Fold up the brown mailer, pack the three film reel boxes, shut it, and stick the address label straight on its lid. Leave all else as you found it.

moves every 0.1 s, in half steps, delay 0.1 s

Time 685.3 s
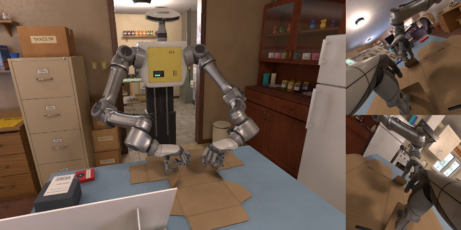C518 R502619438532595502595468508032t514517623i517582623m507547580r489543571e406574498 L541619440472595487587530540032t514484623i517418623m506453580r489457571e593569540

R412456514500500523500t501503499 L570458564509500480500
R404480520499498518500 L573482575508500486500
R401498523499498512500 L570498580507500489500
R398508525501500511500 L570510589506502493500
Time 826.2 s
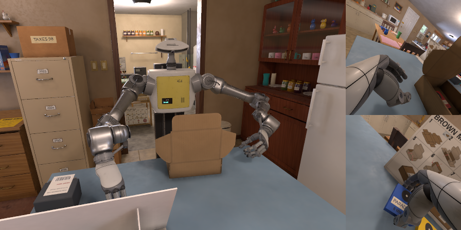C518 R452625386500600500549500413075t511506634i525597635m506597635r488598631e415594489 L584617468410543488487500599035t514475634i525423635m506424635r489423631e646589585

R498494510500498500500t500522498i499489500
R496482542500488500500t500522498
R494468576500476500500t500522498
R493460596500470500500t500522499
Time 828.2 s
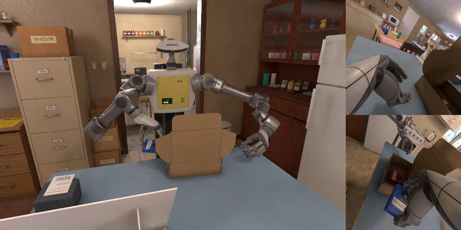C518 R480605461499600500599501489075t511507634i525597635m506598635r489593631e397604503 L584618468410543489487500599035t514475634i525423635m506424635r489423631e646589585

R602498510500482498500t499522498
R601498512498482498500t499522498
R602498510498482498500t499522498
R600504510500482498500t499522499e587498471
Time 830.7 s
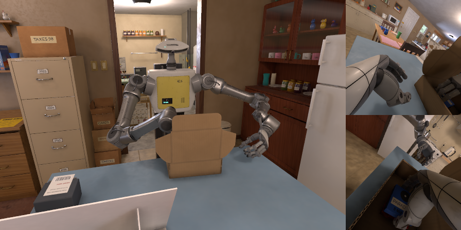C518 R520628465502600499599498514081t511503634i526600636m507601635r490595628e425613498 L584617468410543488487500599035t514475634i525423635m506424635r489423631e646589585

Rt499492500i499511500m500509500r498516502
Rt499495500i499509499m499507499r498514503
Ri499504499m499504499r498509502
Ri500498500m500499500r499500501
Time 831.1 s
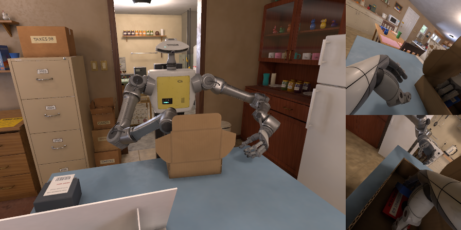C518 R520630465500600500599500513099t510495634i525611635m506610635r488612631e425613498 L584617468410543488487500599035t514475634i525423635m506424635r489423631e646589585

Ri500496500m500497500r500496500
Ri500496500m500496500r501496500
Ri500498500r501497500
hold
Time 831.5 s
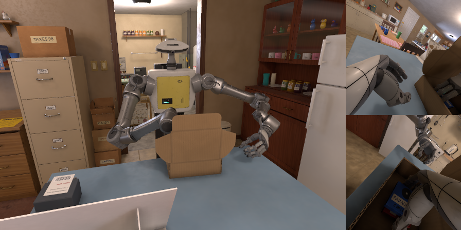C518 R520630465500600500599500513095t510495634i525607635m506607635r489607631e425613498 L584617468410543488487500599035t514475634i525423635m506424635r489423631e646589585

hold
hold
R496498501
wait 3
R500452502t500501500i500499500m500499500r500499500
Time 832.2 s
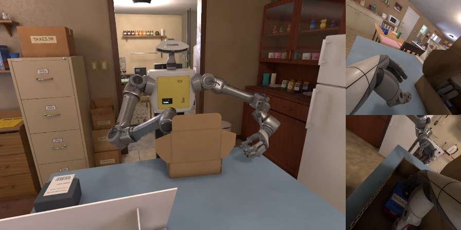C518 R519630465500600500599500513095t510495634i525607635m506607635r489607631e425613498 L584617468410543488487500599035t514475634i525423635m506424635r489423631e646589585

R502404502
R496384501500502500500t500501500i500499500e515446462
R480392500500506500500e505452470
R445416498500516500500
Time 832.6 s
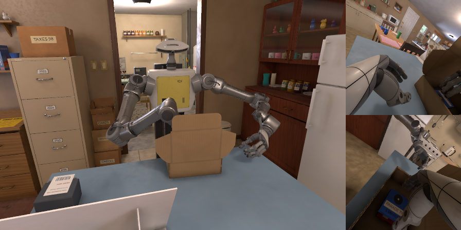C518 R519612465500600500599500512093t510497634i525605635m506606635r489606631e427603492 L584617468410543488487500599035t514475634i525423635m506424635r489423631e646589585

R412448494502524500500
R390476492502528500500
R382492491502530500500
R382500491500530500500e411514541
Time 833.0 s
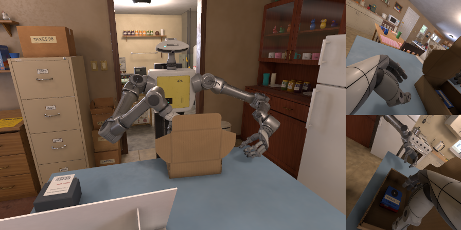C518 R501602463500600499600500495093t510497634i525605635m506606635r489606631e410602495 L584617468410543488487500599035t514475634i525423635m506424635r489423631e646589585

R384502491500532502500e417512546
R384502491502532502500e418506548
R382500491502532500500e419502553
R383502485502532500500e426500552
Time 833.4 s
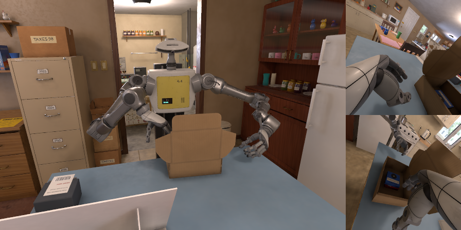C518 R477602461500600500596500472093t510497634i525605635m506606635r489606631e392604506 L584617468410543488487500599035t514475634i525423635m506424635r489423631e646589585

R387502472502532502500e437494546
R402500448500534502500e459490527
R420498425500536502500
R440498406500538502500
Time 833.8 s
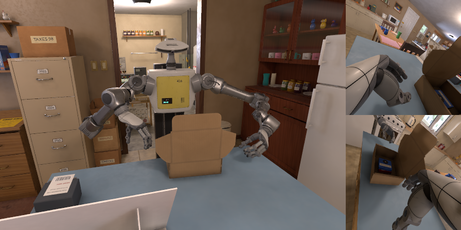C518 R455601453500600500587500450093t510497634i525605635m506606635r489606631e382602513 L584617468410543488487500599035t514475634i525423635m506424635r489423631e646589585

R454498394500536502500
R459496391500534502500
R460496393498534502500
R460496393496536501500
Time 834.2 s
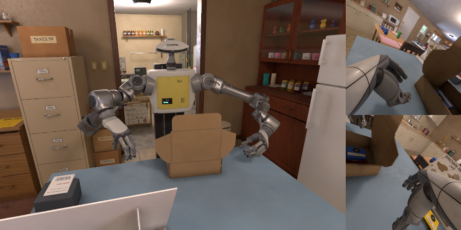C518 R445601431500600502571501430093t510497634i525605635m506606635r489606631e386597506 L584617468410543488487500599035t514475634i525423635m506424635r489423631e646589585

R460498393496536501500
R460498393498534502500
R461498391498534502500
R459498391496534501500
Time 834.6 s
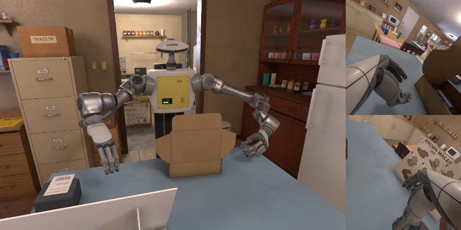C518 R436600405500600502549502413093t510497634i525605635m506606635r489606631e394590497 L584617468410543488487500599035t514475634i525423635m506424635r489423631e646589585

R460502393496534501500
R461522401495530503500
R463546412495524503500
R468576431495516503500
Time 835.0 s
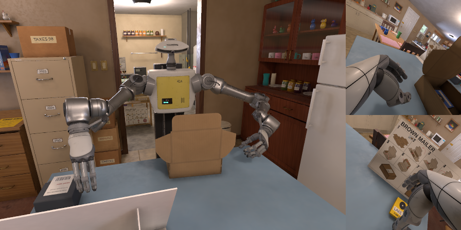C518 R429603386501600502531501405093t510497634i525605635m506606635r489606631e405582488 L584617468410543488487500599035t514475634i525423635m506424635r489423631e646589585

R474590453
R484564479
R491526494
R498504502498500502500
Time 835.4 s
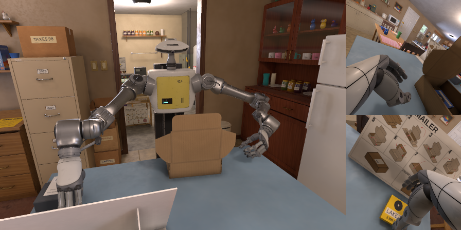C518 R425617377500600501526501404093t510497634i525605635m506606635r489606631e410583486 L584617468410543488487500599035t514475634i525423635m506424635r489423631e646589585

R499500504
R500504502
R498522502
R497542504500498500500
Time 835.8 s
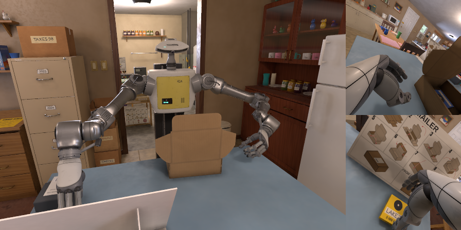C518 R425618377500600500527500404093t510497634i525605635m506606635r489606631e410584487 L584617468410543488487500599035t514475634i525423635m506424635r489423631e646589585

R497554504
R497554504500498500500
R497554504
R499550504
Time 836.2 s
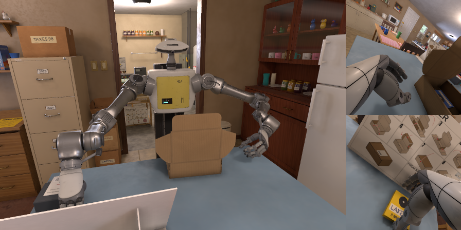C518 R424630377500600501528501404093t510497634i525605635m506606635r489606631e412588488 L584617468410543488487500599035t514475634i525423635m506424635r489423631e646589585

R499532504
hold
Rm500500501
Rm500499501
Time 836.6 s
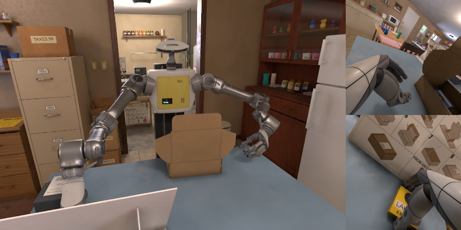C518 R425634377500600500528500404093t510497634i525605635m506606634r489606631e412589488 L584617468410543488487500599035t514475634i525423635m506424635r489423631e646589585

Rt500502500i500497500m500497501r500498500
Rt501505500i500494500m500494500r500495500
Rt501505500i500494500r500495500
R499502504t501505500i500494500r500495500
R499502504t501505500i500494500m500494501r500495500
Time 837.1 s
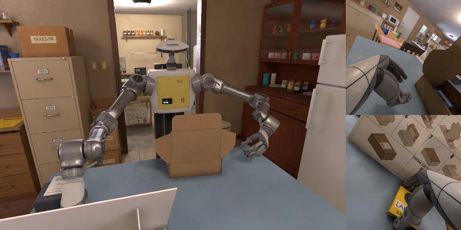C518 R425634377500600500528500404084t511502634i525599635m506603634r489601631e412590488 L584617468410543488487500599035t514475634i525423635m506424635r489423631e646589585

Rt501505500i500494500m500494501r500495500
Rt500501500i500499500r500495500
Rr500495500
Rm500495500r500499500
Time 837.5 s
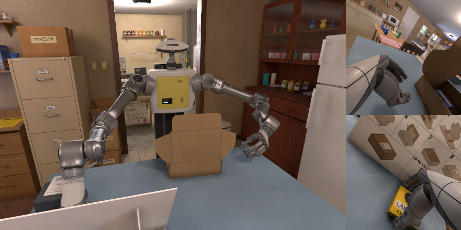C518 R425634377500600499528500404080t511503634i525597635m506601635r489596631e412590488 L584617468410543488487500599035t514475634i525423635m506424635r489423631e646589585

Rt500501500r500501500
Rm500495500
Rm500494500
hold
Rm500495501
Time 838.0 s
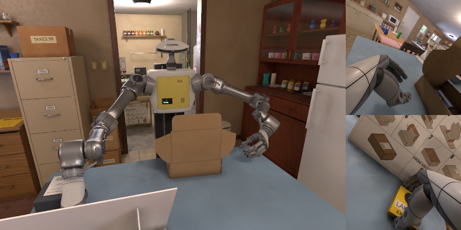C518 R425634377500600500528500404079t511502633i525597635m506597635r489597631e412590488 L584617468410543488487500599035t514475634i525423635m506424635r489423631e646589585

Rm500495501
hold
Rt500502500i500498500m500500501
Rt501510501i500494501m500498500r500499500
Rt501518500i499490500m500495500r500498500
Rt501523499i499487500m500493499r500497500
Rt501522499m500492500r500496500
Rt501522499i499486500m500492500
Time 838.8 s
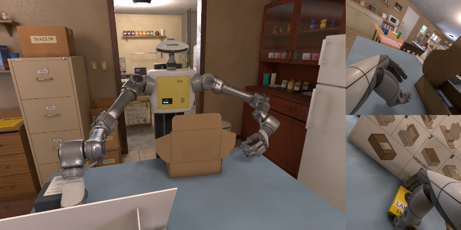C518 R425634377500600499528500404075t511505634i525596635m506597635r489596631e412590488 L584617468410543488487500599035t514475634i525423635m506424635r489423631e646589585

Rt501521499
Rt501521499
R497500506t501522499
R501482506t500522499
R503460507t500522499
R505446505t500522499
R505446505t500522499
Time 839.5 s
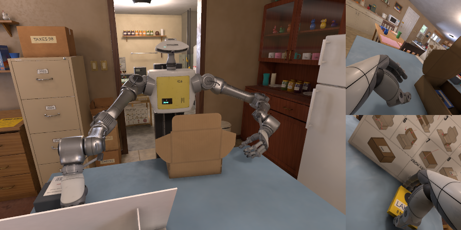C518 R425628377499600500528500404075t511505634i525596635m506596635r489596631e411588488 L584617468410543488487500599035t514475634i525423635m506424635r489423631e646589585

R506466503t500522499
R502486502t500522499
Rt500522499
R497498504t500522499
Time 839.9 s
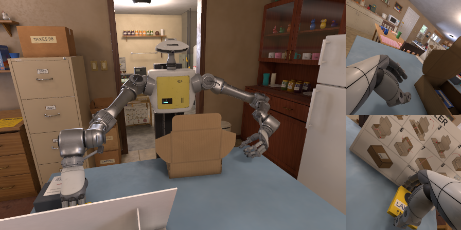C518 R426624377499600501528501404075t511505634i525596635m506596635r489596631e411586487 L584617468410543488487500599035t514475634i525423635m506424635r489423631e646589585

R501492506500498500500t500522499
R521466518500490500500t500522499
R543438532498482500500t500522499
R552428548500478500500t500522499
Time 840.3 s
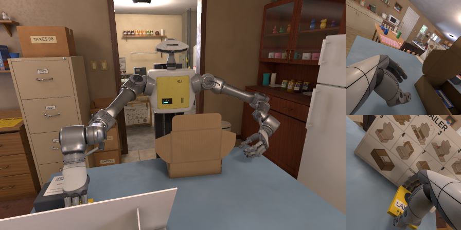C518 R430618381499600500534500406075t511505634i525596635m506596635r489596631e408587488 L584617468410543488487500599035t514475634i525423635m506424635r489423631e646589585

R551434558500474498500t500522499
R544450573502470498500t500522499
R535466586502468498500t500522499
R528480594502466498500t500522499
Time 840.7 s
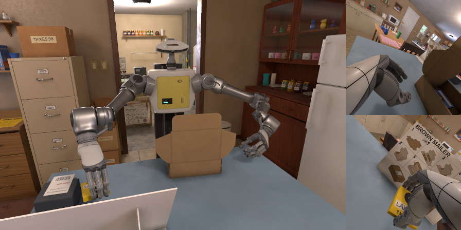C518 R441606397499600499555499416075t511505634i525596635m506596635r489596631e402590493 L584617468410543489487500599035t514475634i525423635m506424635r489423631e646589585

R523488600502466498500t500522499
R522494604502466498500t500522499
R520494601502466500500t499522499i500487500
R521494599504464501500t499522499
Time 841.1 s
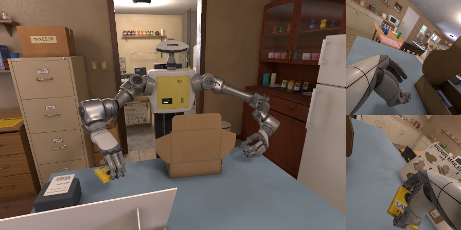C518 R445605416499600498571499430075t511505634i525596635m506596635r489596631e392597501 L584617468410543488487500599035t514475634i525423635m506424635r489423631e646589585

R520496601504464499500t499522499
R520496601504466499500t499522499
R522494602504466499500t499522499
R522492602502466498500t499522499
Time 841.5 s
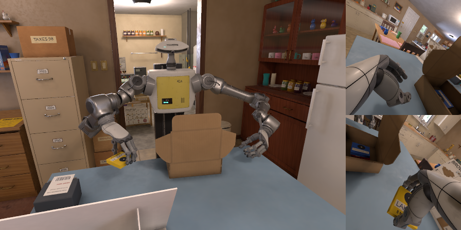C518 R450604439499600499588500453075t511505634i526596635m507596635r489596631e385600508 L584617468410543488487500599035t514475634i525423635m506424635r489423631e646589585

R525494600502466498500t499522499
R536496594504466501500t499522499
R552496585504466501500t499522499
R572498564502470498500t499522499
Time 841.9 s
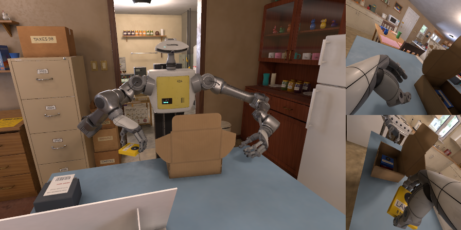C518 R459604458499600499597501475075t511505634i526596635m507596635r489596631e383602512 L584617468410543488487500599035t514475634i525423635m506424635r489423631e646589585

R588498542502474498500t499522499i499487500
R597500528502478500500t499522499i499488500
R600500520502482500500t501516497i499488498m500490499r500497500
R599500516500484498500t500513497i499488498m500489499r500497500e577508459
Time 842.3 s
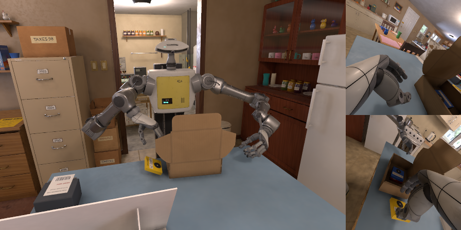C518 R477604462499600500599501488041t515527633i524581635m506587635r489592631e394602504 L584617468410543489487500599035t514475634i525423635m506424635r489423631e646589585

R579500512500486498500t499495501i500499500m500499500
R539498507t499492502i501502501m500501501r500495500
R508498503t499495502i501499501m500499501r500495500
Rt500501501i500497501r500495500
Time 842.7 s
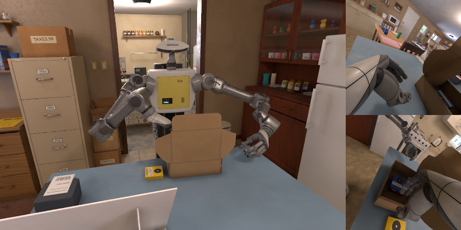C518 R488604464499600500600501495036t515526634i525575635m506582635r489586631e402603499 L584617468410543488487500599035t514475634i525423635m506424635r489423631e646589585

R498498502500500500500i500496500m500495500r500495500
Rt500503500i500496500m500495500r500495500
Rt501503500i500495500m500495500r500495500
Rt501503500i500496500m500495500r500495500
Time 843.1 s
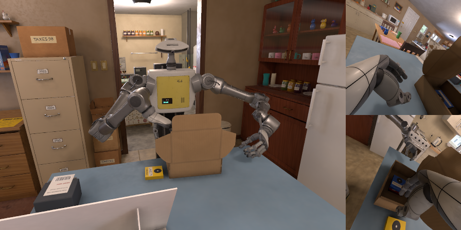C518 R488604464499600500600501495028t515529634i525571635m506576635r489581631e403603499 L584617468410543488487500599035t514475634i525423635m506424635r489423631e646589585

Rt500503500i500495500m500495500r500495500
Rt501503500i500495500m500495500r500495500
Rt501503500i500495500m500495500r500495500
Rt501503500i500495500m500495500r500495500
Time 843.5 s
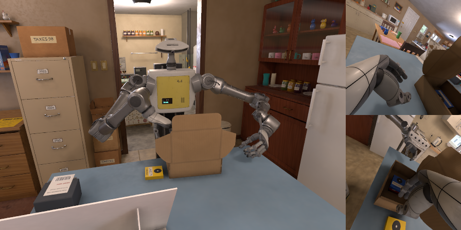C518 R488604464499600500600501495019t516533634i525565635m506570635r489575631e403603499 L584617468410543488487500599035t514475634i525423635m506424635r489423631e646589585

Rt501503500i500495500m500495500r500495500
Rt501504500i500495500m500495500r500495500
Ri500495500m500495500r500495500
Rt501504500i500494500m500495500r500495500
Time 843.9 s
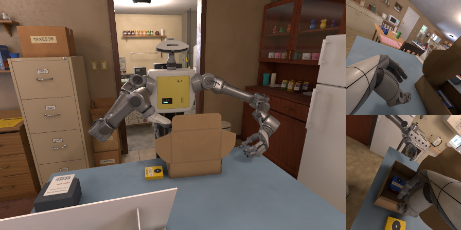C518 R488604464499600500600501495009t516537634i525559636m506564635r489568631e403603499 L584617468410543488487500599035t514475634i525423635m506424635r489423631e646589585

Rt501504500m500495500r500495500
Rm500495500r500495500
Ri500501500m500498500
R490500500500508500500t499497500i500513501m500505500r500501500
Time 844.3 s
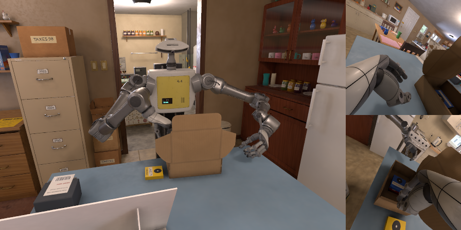C518 R488604464499600500600501495000t517541634i525555636m506558635r489562631e403603499 L584617468410543488487500599035t514475634i525423635m506424635r489423631e646589585

R478502496500518500500t499493500m500510500r500506500
R470502495498526498500t498490500i500513499m500512500r500510500
R470502495498528498500t498489500i500510499m500511500r500510500
R470504495500530500500t498489500i500511499m500511500r500511500
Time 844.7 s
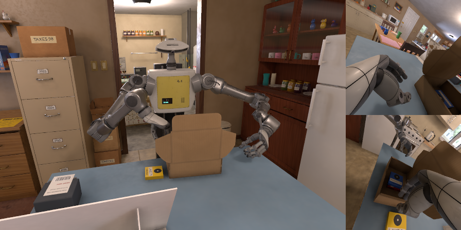C518 R483605462500600500598500478024t515531634i525570635m506571635r489571631e398605503 L584617468410543488487500599035t514475634i525423635m506424635r489423631e646589585

R470502495500530500500t498489500i500511500m500511500r500511500
R470504495500530500500t498489500i500511500m500511500r500511500
R471504493498528500500t498489500i500511500m500511500r500511500
R473504493500528500500t498489500i500511500m500511500r500511500
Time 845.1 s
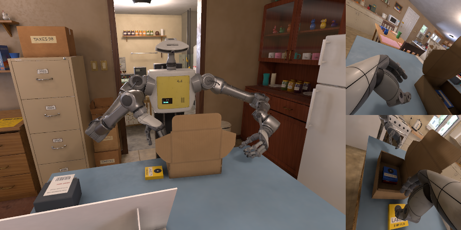C518 R477606460500600500589500455055t513516634i525587635m506587635r489587631e394606507 L584617468410543488487500599035t514475634i525423635m506424635r489423631e646589585

R475504493500528500500t498489500i500511500m500511500r500511500
R477506494500528500500t498489499i500511500m500511500r500511500
R479506492498528500500t498489499i500511500m500511500r500511500e502516513
R483508491498530500500t498489500i500510500m500511500r500511500
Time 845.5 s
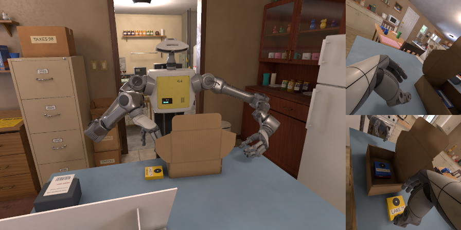C518 R472607458501600500578500437083t511502634i525601636m506601635r489602632e392609510 L584617468410543488487500599035t514475634i525423635m506424635r489423631e646589585

R485510491500530500500t499492500i500507500
R485510491500528502500
R488510490500528502500
R492510490500528500500
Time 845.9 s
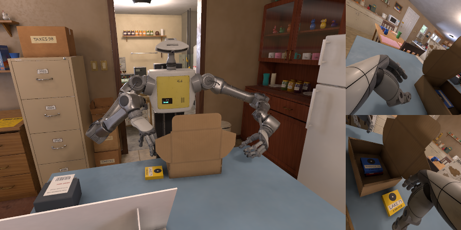C518 R470609456500600500565500424095t510496634i525606635m506607635r489607631e393611512 L584617468410543488487500599035t514475634i525423635m506424635r489423631e646589585

R494512491498528500500
R496514489498528500500
R496514487500528500500
R498514487500528502500
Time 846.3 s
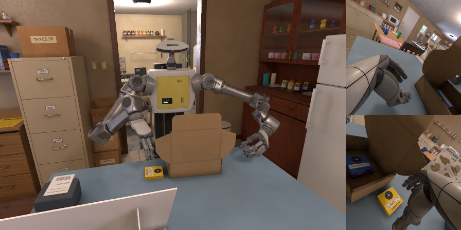C518 R469612454501600500547500412095t510496634i525606635m506607635r489607631e396614512 L584617468410543488487500599035t514475634i525423635m506424635r489423631e646589585

R500514488500530502500
R500514488500530500500
R498514487498528500500
R498514489498528502500
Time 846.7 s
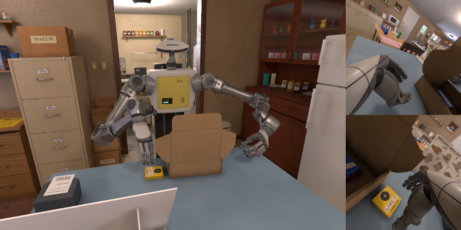C518 R469616450500600500525500403095t510496634i525606635m506607635r489607631e400617512 L584617468410543488487500599035t514475634i525423635m506424635r489423631e646589585

R498514487500528502500
R499510492500522500500
R500504498
hold
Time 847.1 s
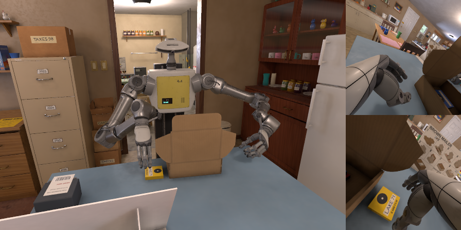C518 R469618449500600500512500401095t510496634i525606635m506607635r489607631e404618511 L584617468410543488487500599035t514475634i525423635m506424635r489423631e646589585

hold
R510520500
R522540500
R528550501500498500500
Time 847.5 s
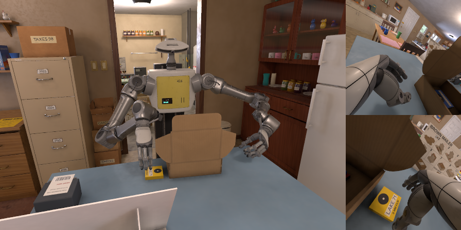C518 R473623448500600500513500401095t510496634i525606635m506607635r489607631e405620512 L584617468410543488487500599035t514475634i525423635m506424635r489423631e646589585

R526550501
R520552502
R515550505
R508532503
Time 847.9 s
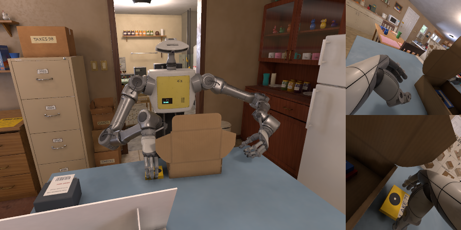C518 R477634449500600500514500401095t510496634i525606635m506607635r489607631e408624516 L584617468410543488487500599035t514475634i525423635m506424635r489423631e646589585

hold
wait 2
Rt501503500i500497500m500496500r500497500
Rt501505500i500495500m500495500r500496500
Rt501505500m500494500r500495500
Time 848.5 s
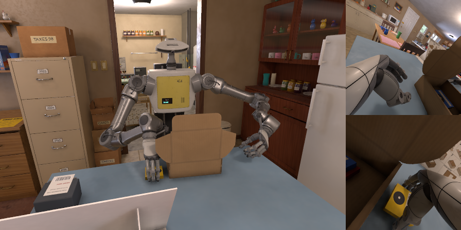C518 R477634448500600499513499401089t510499634i525603636m506605635r489605631e408625516 L584617468410543488487500599035t514475634i525423635m506424635r489423631e646589585

Rt501505500i500496500r500495500
R497500504t501505500i500495500m500494501r500495500
Rt501505500m500494501r500495500
Rt501505500i500495500r500495500
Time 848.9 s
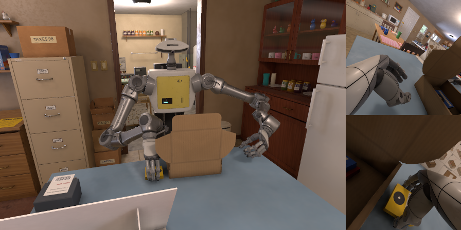C518 R477634448500600499514499401079t511504634i525598635m506601635r489598631e408625516 L584617468410543488487500599035t514475634i525423635m506424635r489423631e646589585

Rt500501500i500501500m500495500r500495500
Ri500501500m500495500r500501500
Rr500501500
Rt500501500m500495500
Rm500495500
